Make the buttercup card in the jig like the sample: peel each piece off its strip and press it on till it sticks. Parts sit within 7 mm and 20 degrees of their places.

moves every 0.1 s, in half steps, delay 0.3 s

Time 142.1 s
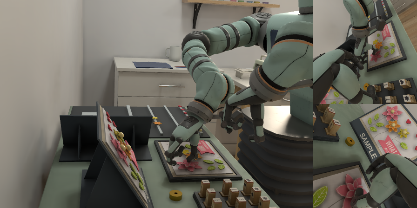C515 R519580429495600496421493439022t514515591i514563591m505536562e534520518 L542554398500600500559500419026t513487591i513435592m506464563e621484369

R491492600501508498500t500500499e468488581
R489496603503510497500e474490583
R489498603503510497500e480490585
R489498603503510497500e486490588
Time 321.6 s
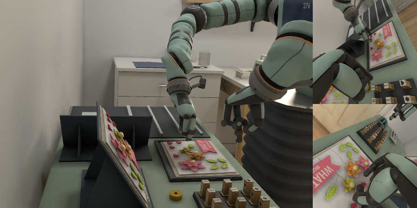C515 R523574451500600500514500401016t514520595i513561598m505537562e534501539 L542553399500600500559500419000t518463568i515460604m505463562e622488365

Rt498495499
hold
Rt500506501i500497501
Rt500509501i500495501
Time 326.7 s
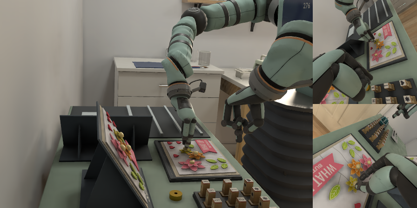C515 R524577451500600500514500401000t513533605i513550606m505537563e534503538 L542553399500600500559500419000t518463568i515460604m505463562e622488365

Rt500504499i500496499
Rt501509497i502491497m500500498
Rt501511496i502490496m500500497
Rt501505498i501495498
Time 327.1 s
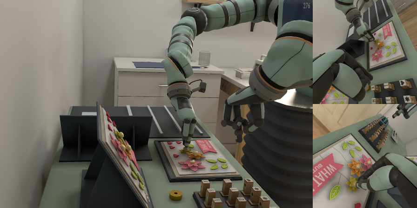C515 R524577451500600500514500401000t513535605i514546606m505537563e534503538 L542553399500600500559500419000t518463568i515460604m505463562e622488365

Rt500505498m500500497
R502500504t500504498i500496498m500500497
R502502507i500496499
R500502506
R502502504i501496499
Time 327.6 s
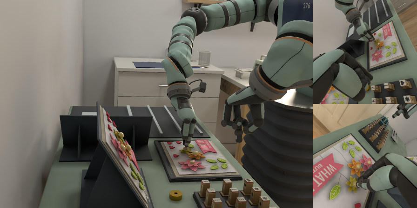C515 R524577451500600500514500401000t513536605i514545606m505537559e534503538 L542553399500600500559500419000t518463568i515460604m505463562e622488365

R503502503
R502504501
Rt501506499
Rt501509498i501493498
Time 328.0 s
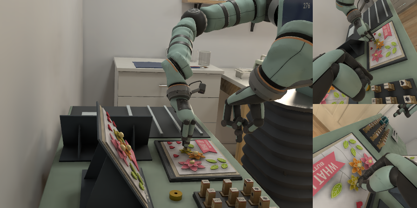C515 R524578451500600500514500401000t512536604i514545606m506537557e535504539 L542553399500600500559500419000t518463568i515460604m505463562e622488365

R502502504i501493497
Rt501509497i501491497
Rt501510497m500500499
R503498503t501509497i501492497
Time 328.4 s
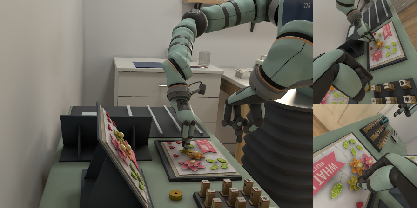C515 R524578451500600500514500401000t512537605i514545606m506537557e535504539 L542553399500600500559500419000t518463568i515460604m505463562e622488365

R503492503
R509486508i502491497
R523484517t502510496i502490496e491472511
R541486526t502511495i502488495m500500499
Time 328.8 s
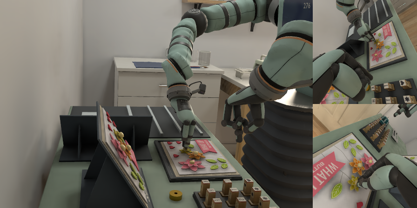C515 R524578451500600500514500401000t512537605i514545606m506537557e535504539 L542553399500600500559500419000t518463568i515460604m505463562e622488365

R556492537t502512495i502487495m500501498
R557502538t502513495i502487495
R548510530i502486494m500501498
R531514519t503513495
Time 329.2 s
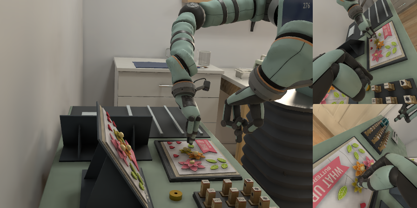C515 R528576454500600500514500401000t512538604i514545606m506537556e533498541 L542553399500600500559500419000t518463568i515460604m505463562e622488365

R515516510
R506514505t502505498i500495498m500500498
R503508503t502503499i500497499m500499500
R503504503t502503498m500499502
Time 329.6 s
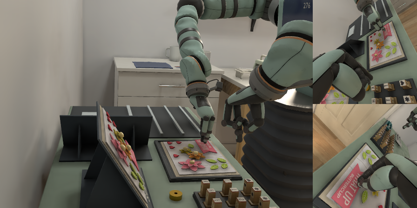C515 R538578460500600500514500401000t511538604i515544605m506538554e532492543 L542553399500600500559500419000t518463568i515460604m505463562e622488365

R503506503t502509496i501492497m500499503
R502508501t503514494i502488494m500500501
hold
Ri502488495m500501498
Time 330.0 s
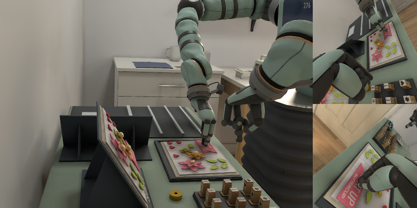C515 R538580461500600499514499401000t511536604i514544605m506537554e532494543 L542553399500600500559500419000t518463568i515460604m505463562e622488365

hold
hold
R502498504t503510497i501492497m500500501e500494494
R502482504t503496500i500505500m500499504
R500454503t503481501i499518501m500500506
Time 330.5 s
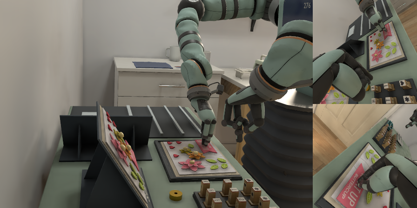C515 R538580460500600499514499401000t510537604i514543605m506538554e532494543 L542553399500600500559500419000t518463568i515460604m505463562e622489365

R500428503t502476500i499521500m500499505
R504412511500506500500t500481500
R500400521500514500500m500500502e502406523
R493416549501522498500m500500503e505412541
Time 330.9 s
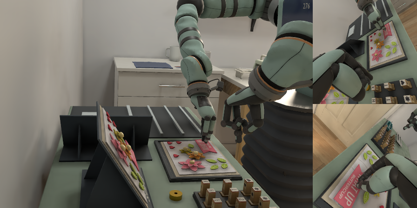C515 R538574461500600500514500401005t513528605i513553606m506537558e531486544 L542554399500600500559500419000t518463568i515460604m505463562e622488365

R484452581501528498500e502452578
R479480603500530500500e501488603
R477494611500530500500e507510616
R480498601501530498500e513518605
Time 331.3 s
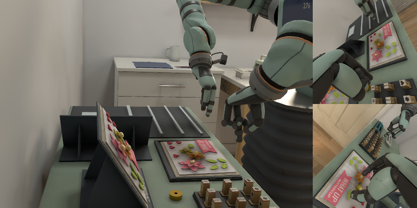C515 R537557466500600500504500400025t512514604i513565605m506537561e531471549 L542553399500600500559500419000t518463568i515460604m505463562e622488365

R486500582501530498500e517518582
R490500552502524501500e513512550
R498500521e506504518
Re500500503
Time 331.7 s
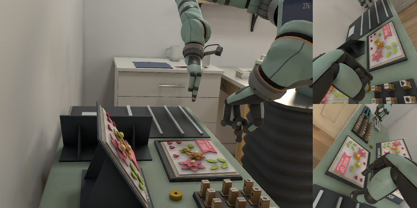C515 R531554488500600499481500402025t512513604i513565605m506537562e533472574 L542553399500600500559500419000t518463568i515460604m505463562e622488365

hold
hold
L503494518502492504500
L508496541507478511500
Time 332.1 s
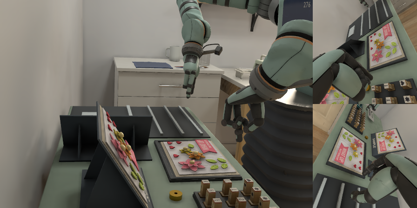C515 R530555494499600500471500404025t512513604i513565605m506537562e534474580 L542553399500600500559500419000t518463568i515460604m505463562e622488365

R503496503 L513498566510470516500
L514498585510468516500
Re500502497 L514498598511470515500e501518498
L513498600514472514500e507572501
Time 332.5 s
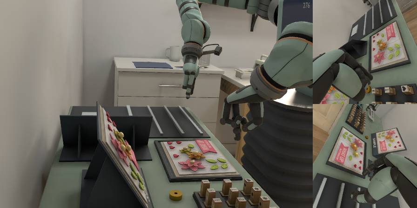C515 R530555494500600500471500404025t512513604i513565605m506537562e534474580 L542553403496600502565504424000t518463568i515460604m505463562e624487365

L512498597513470516500e519626508
L512500594511468518500
L510510587513466519500
L508538575513466519500
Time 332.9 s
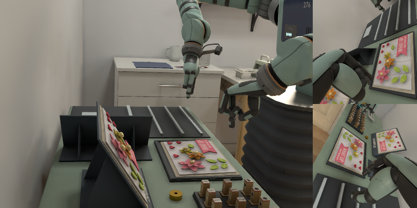C515 R530555494500600500471500404025t512513604i513565605m506537562e534474580 L545554426483598509581519444000t518463568i515460604m505463562e627499365

L506564555508472515500
L505584531504484508500
L504586511502494504500
L503572503
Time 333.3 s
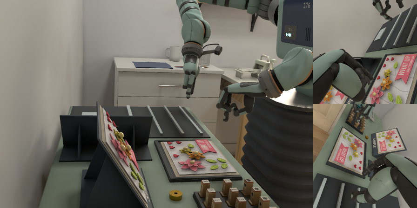C515 R530555494500600500471500404025t512513604i513565605m506537562e534474580 L545558441469594511588533465000t518463568i515460604m505463562e632528376

L503552500
L502532501
L502518501
L502510501
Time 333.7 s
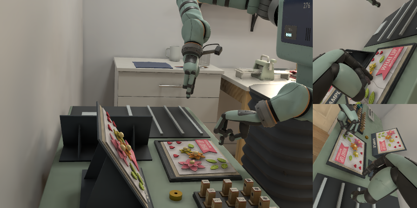C515 R530555494500600500471500404025t512513604i513565605m506537562e534474580 L546577445464593511589537473000t518463568i515460604m505463562e641543389

L502504501
hold
Li499499500
hold
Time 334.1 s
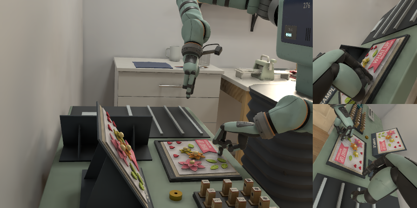C515 R530555494500600500471500404025t512513604i513565605m506537562e534474580 L546581446464593511589537472000t518463568i515460604m505463562e641544390

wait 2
L500498500
L498500499
L497500500
L496500499
L496500499
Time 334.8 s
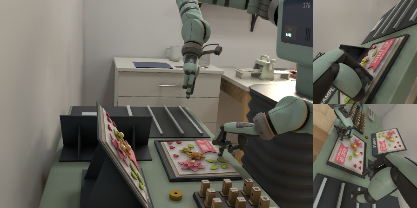C515 R530555494500600500471500404025t512513604i513565605m506537562e534474580 L546582445464593511589537472000t518463568i515461604m505463562e641544390

L493500499i499498501
Li499495502
L496500499i499496501
Li499495501
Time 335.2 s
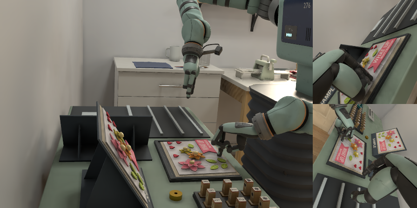C515 R530555494500600500471500404025t512513604i513565605m506537562e534474580 L545582445464593511589537472000t518463568i515463604m505463562e640544390

Li499496501
hold
hold
L502494501i499495501
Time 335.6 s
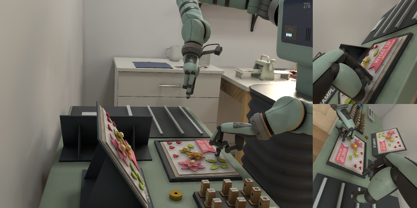C515 R530555494500600500471500404025t512513604i513565605m506537562e534474580 L544582445464593511589537472000t518463568i515461604m505463562e639544390

L506492502500498500500i499495502
L515492507500486500500
L524494512500476500500i500499500
L528496513500472500500i500502499e548538567
L525498511500472500500e542532567
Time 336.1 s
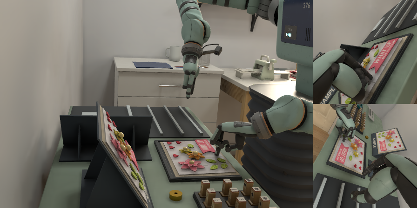C515 R530555494500600500471500404025t512513604i513565605m506537562e534474580 L544581445464593510589537474000t518463568i514458605m505463562e640544390

L516498506499482502500i500503499
hold
hold
L500498500i500501500
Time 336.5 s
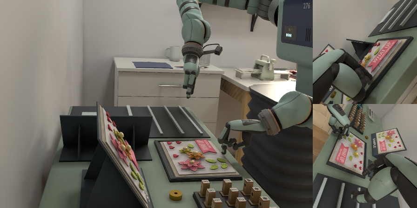C515 R530554495499600500471500404025t512513604i513565605m506537562e534474580 L550581447463593503592538493000t518463568i514459604m505463562e651552406

hold
Li500499501
L502498501
L502502501
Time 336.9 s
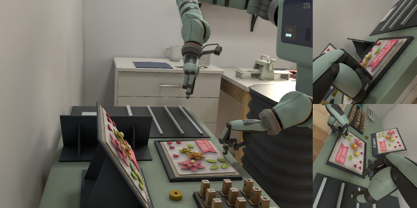C515 R530555494500600500471500404025t512513604i513565605m506537562e534474580 L549581447463593503592538493000t518463568i515461604m505463562e651552406

L500504500
L500502500
L497500500
L496498502
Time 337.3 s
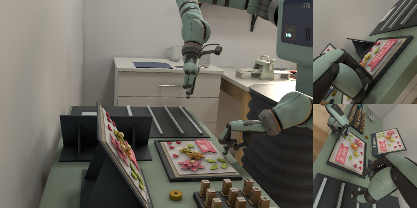C515 R530555494500600500471500404025t512513604i513565605m506537562e534474580 L549582447463593502592538493000t518463568i515461604m505463562e651552406

L494496500
L496496499
L497498500
L497498500
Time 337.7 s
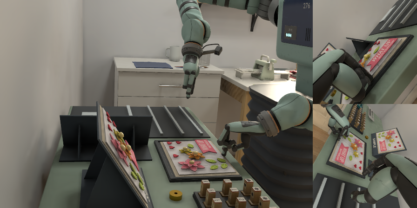C515 R530555494500600500471500404025t512513604i513565605m506537562e534474580 L549582447463593503592538493000t518463568i515461604m505463562e650553406

hold
hold
hold
hold
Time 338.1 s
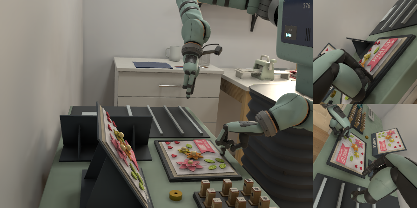C515 R530555494500600500471500404025t512513604i513565605m506537562e534474580 L547582447462593502592538493000t518463568i515461604m505463562e649553406

hold
L501498498
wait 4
Li499498501
L500498500
Li499497501
hold
Li500499500
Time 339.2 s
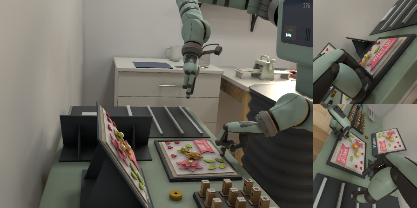C515 R530555494500600500471500404025t512513604i513565605m506537562e534474580 L547582447463593502592538493000t518463568i515461604m505463562e649553406

L502496501i500501500
hold
hold
L502494501
L498490499
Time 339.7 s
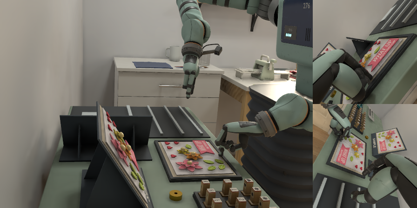C515 R530555494500600500471500404025t512513604i513565605m506537562e534474580 L547582447463593502592538493000t518463568i514459605m505463562e649553406

L491492492
L482498487
L486504491
L497506497
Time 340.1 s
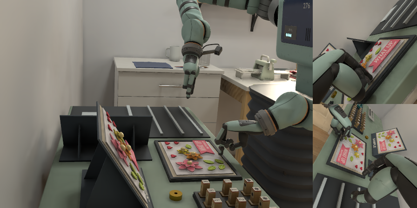C515 R530555494500600500471500404025t512513604i513565605m506537562e534474580 L546581446463593503592538493000t518463568i514459605m505463562e648553405

L502504501
L503504503
hold
Li500501500
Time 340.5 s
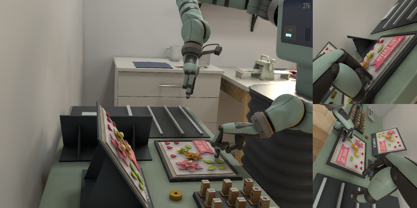C515 R530555494500600500471500404025t512513604i513565605m506537562e534474580 L544582445462593502592538493000t518463568i514459605m505463562e646553404

hold
Li500502499
L502500501
L502488501i500501500
L503470500i500501500
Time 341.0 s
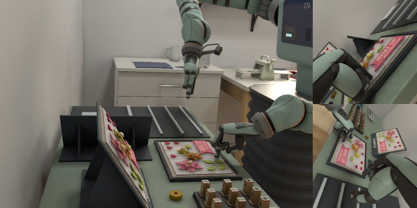C515 R530555494500600500471500404025t512513604i513565605m506537562e534474580 L544582445462593503592538493000t518463568i514459605m505463562e646553404

L503452500i500499500
L502440501i500499501e482496487
L500436500e476496485
L501438498
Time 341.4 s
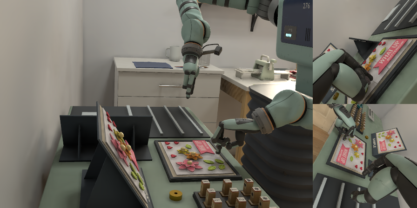C515 R530555494500600500471500404025t512513604i513565605m506537562e534474580 L544577445463593503592538493000t518463568i515461604m505463562e645553403

L503446497500502497500
L500454497500504497500e481500494
L498462499498504499500e512544588
L492466494497504500500e522578694
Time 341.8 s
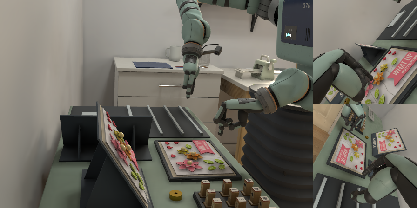C515 R530555494500600500471500404025t512513604i513565605m506537562e534474580 L544566444463593503593537493000t518463568i515461604m505463562e642552401

L496478489498504499500e503562744
L505494494497506497500e482520757
L507502498e482496663
hold
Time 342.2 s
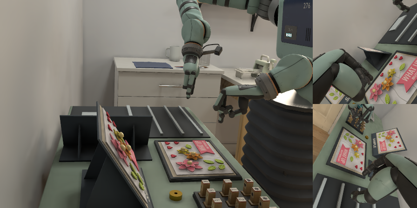C515 R530555494500600500471500404025t512513604i513565605m506537562e534474580 L543558443464593503593536489000t518463568i515462604m505463562e642560420

hold
hold
hold
hold
